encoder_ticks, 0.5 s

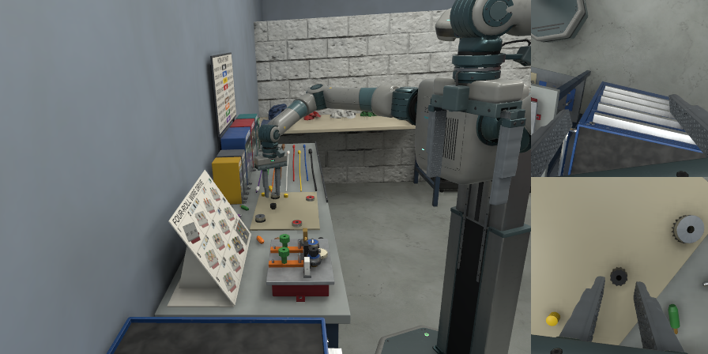R joints 92 71 -110 103 -94 73 -61, 530 -491 79, 0 0 -100, 100 5 0, 39. L joints -16 128 22 95 126 -88 18, 510 490 449, 0 0 -100, 0 100 0, 128. Torso joints 811. Base. Camera 994 969 684, -27 -91 -33, -95 30 -5
3097,2857,801,3221,983,2873,1359,39,1861,3506,2301,3132,3486,1045,2251,128,811,0,0,2048

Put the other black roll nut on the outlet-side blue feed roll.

3053,2840,782,3200,962,2817,1363,39,1858,3502,2298,3141,3481,1054,2254,128,818,0,0,2048
